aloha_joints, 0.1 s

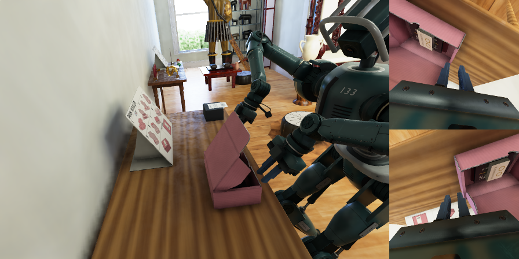R joints 130 35 -128 129 -108 57 101, 441 -125 912, 53 6 -85, 3 99 10, 17. L joints 125 55 -125 137 -116 58 99, 427 168 916, 57 -16 -81, -8 97 -25, 22. Torso joints 292. Base. Camera 659 684 1379, -6 -88 -47, -99 11 -8
[2.186, 0.960, -2.174, 2.389, -2.025, 1.012, 1.731, 0.20, 2.265, 0.618, -2.239, 2.259, -1.886, 0.988, 1.767, 0.15, 0.292, 0.000, 0.000, 0.000]

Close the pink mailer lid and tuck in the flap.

[2.210, 1.135, -2.162, 2.267, -1.608, 0.870, 1.411, 0.40, 2.156, 0.710, -2.160, 1.969, -1.441, 0.987, 1.225, 0.00, 0.292, 0.000, 0.000, 0.000]
